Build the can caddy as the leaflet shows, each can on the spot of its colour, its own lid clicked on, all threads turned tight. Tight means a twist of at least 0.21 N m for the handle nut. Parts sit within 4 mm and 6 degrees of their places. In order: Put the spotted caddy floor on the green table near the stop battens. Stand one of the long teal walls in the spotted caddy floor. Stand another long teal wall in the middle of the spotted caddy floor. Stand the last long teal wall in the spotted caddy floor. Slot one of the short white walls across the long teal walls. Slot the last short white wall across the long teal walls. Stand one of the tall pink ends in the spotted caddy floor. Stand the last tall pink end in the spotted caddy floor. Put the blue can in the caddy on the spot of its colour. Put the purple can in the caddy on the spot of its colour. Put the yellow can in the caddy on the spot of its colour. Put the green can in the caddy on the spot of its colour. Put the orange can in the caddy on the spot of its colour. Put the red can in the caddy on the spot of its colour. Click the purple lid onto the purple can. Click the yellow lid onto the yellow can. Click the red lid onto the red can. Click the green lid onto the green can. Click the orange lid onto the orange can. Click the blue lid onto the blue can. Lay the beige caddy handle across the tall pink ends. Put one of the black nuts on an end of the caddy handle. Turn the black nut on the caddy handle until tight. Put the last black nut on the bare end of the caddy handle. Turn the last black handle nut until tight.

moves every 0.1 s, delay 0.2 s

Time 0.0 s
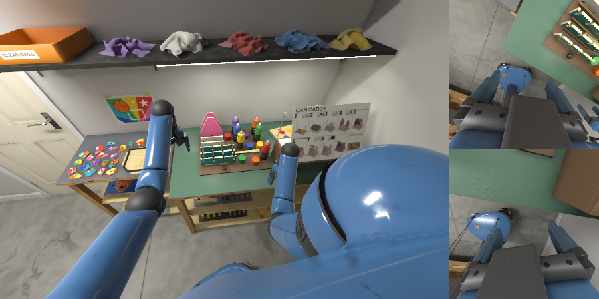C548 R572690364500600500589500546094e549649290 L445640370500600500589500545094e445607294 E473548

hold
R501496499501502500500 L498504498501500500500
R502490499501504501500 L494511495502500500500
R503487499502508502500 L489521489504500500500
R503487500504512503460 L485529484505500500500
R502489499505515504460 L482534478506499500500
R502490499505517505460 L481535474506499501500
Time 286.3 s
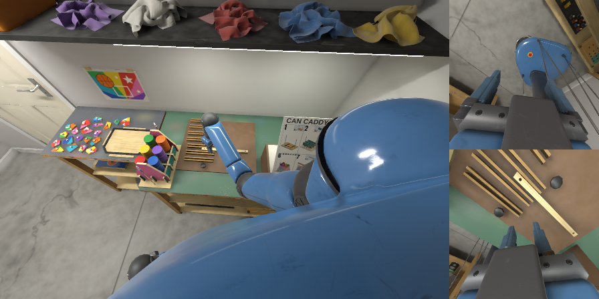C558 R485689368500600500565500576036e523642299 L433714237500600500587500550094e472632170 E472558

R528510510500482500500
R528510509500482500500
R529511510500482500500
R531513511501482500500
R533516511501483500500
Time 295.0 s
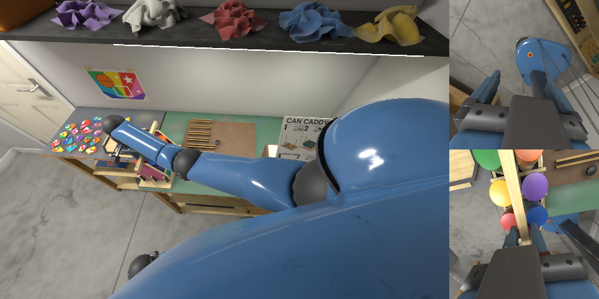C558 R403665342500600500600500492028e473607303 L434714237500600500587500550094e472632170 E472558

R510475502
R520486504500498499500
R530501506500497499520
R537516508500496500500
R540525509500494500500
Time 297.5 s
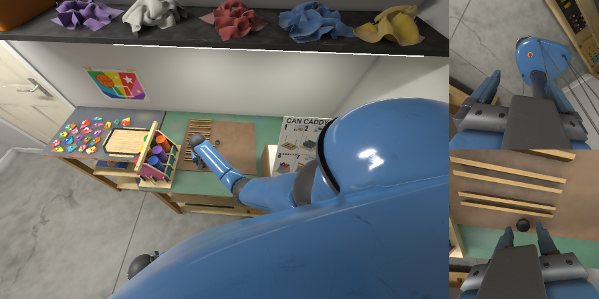C558 R469709355500600500596500526048e519643293 L434714237500600500587500550094e472632170 E472558

R499514500
R499513500
R499508499
R500502499
hold
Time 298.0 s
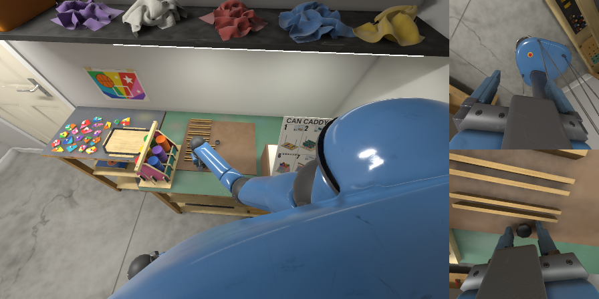C558 R468715355500600500596500527048e518642294 L433714236500600500587500550094e472632170 E472558

R501499500500500500460
R500500500500500500460
R500500500500500500460
hold
hold
R500500500500500500463
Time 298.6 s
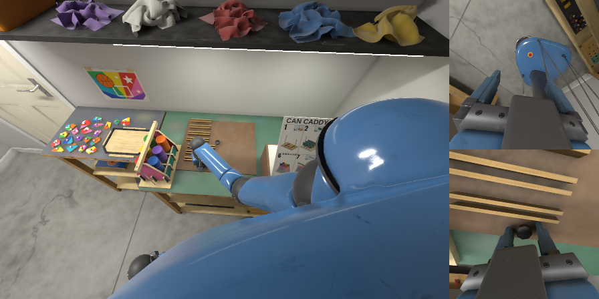C558 R468716355500600500596500527037e518642294 L433714237500600500587500550094e472632170 E472558

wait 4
L500500500
hold
hold
R497492499
R492482496
R482474492500498500500
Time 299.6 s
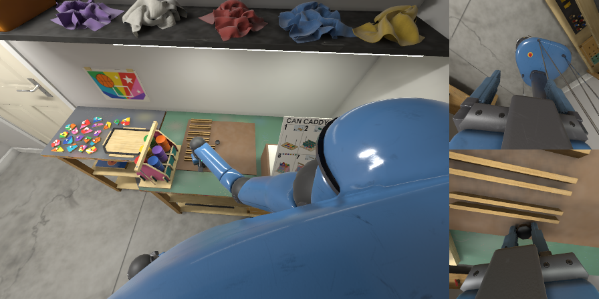C558 R468714355500600500596500527030e518642294 L433714237500600500587500550094e472632170 E472558

R472469488500495500500
R466466486500491500500
R464464485500488500500
R463463485499487500500
R464463484499487500500
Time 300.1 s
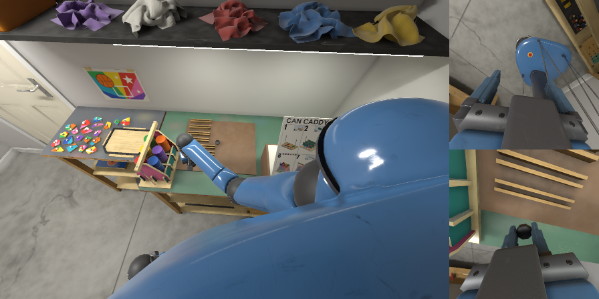C558 R454699349500600501593500537030e513641294 L433714237500600500587500550094e472632170 E472558

R464463484500487500500
R464463485500486500500
R464463485499486500500
R464463484499487500500
R464463484500487500500
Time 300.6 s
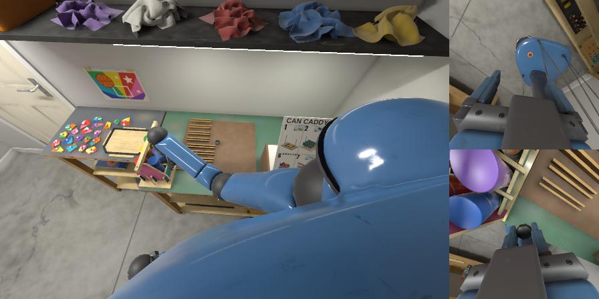C558 R434678341500600500580500560030e500635295 L433714237500600500587500550094e472632170 E472558

R464463485500487500500
R464463485500487500500
R465465485500488500500
R467472486500491501500
R472481488499495501500
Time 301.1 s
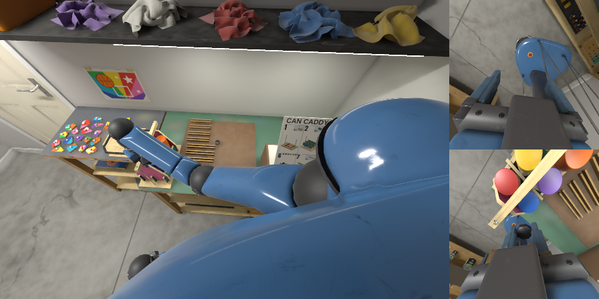C558 R413658332500600500562499578030e483622297 L433714237500600500587500550094e472632170 E472558

R481495492500497500500
R489506496
R496507499
hold
hold
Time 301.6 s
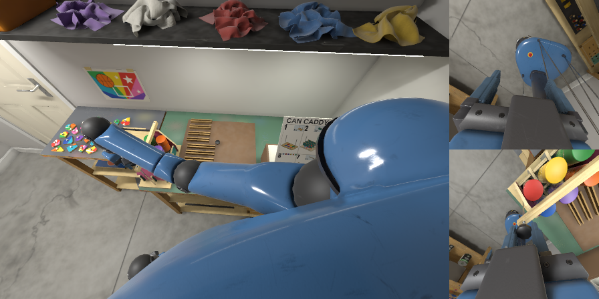C558 R402653328501600500556499583030e473612296 L434714237500600500587500550094e472632170 E472558

hold
R500504499
R500509499
R500509499
R500506500
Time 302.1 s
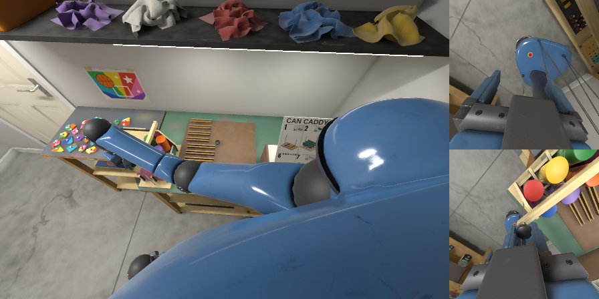C558 R402655327500600500556500583030e473612296 L433714237500600500587500550094e472632170 E472558

R500505500
R500505500
hold
hold
R499502500500522500500
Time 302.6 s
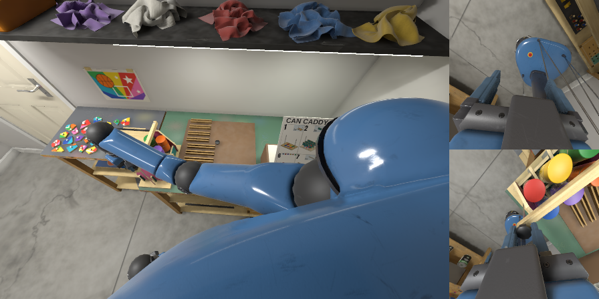C558 R402658327500600500556500583030e474613296 L433714237500600500587500550094e471632170 E472558

R499502500500543501500
R499502500500550501500
R499502500500551500500
R499501500500551500500
R499501501500551501500
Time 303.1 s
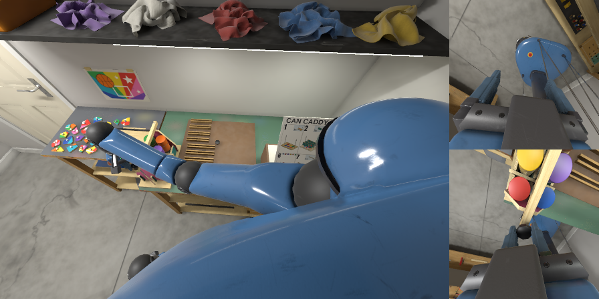C558 R402658327500600500594500535030e474613296 L433714237500600500587500550094e472632170 E472558

R500501501500551501500
R500501501500551500500
R500501500500551500500
R500501500501551501500
R500501500500551500500
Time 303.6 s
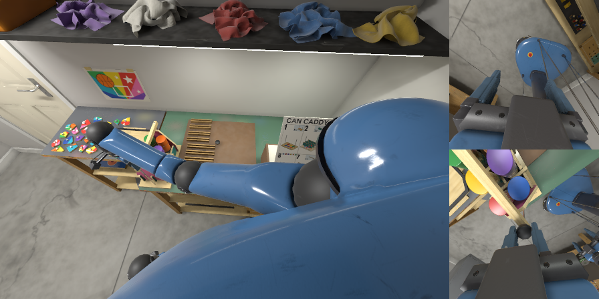C558 R402658327500600500576500435030e474613296 L433714237500600500587500550094e472632170 E472558

R500501500500551500510
R501501500501551500500
R501501500501543500500
R501501500500506500500
R501501500500467500500
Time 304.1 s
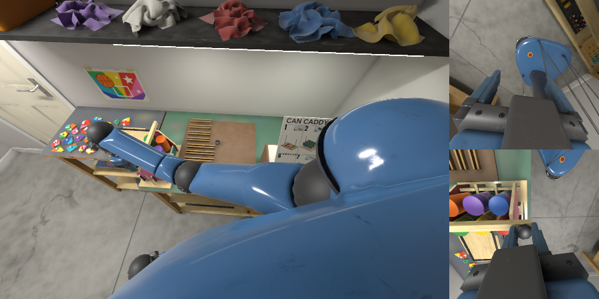C558 R402658327500600500500500400030e474613296 L434714237500600500587500550094e472632170 E472558

R500499500501450500500
R500499500501446500500
R500500500500446500500
R500500500500446500500
R500500500500446500500
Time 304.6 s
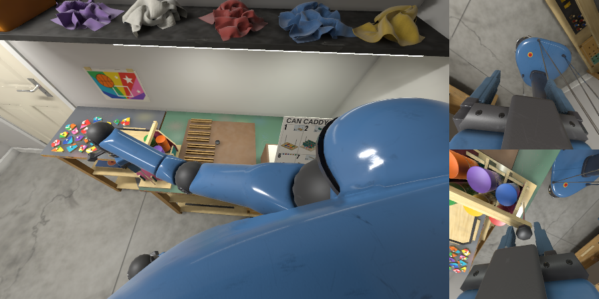C558 R402658327500600500564500423040e474613296 L433714237500600500587500550094e472632170 E472558

R500500500500447500500
R500499500500447500500
R500499500500446500500
R500500500500446499500
R500500500500446499500
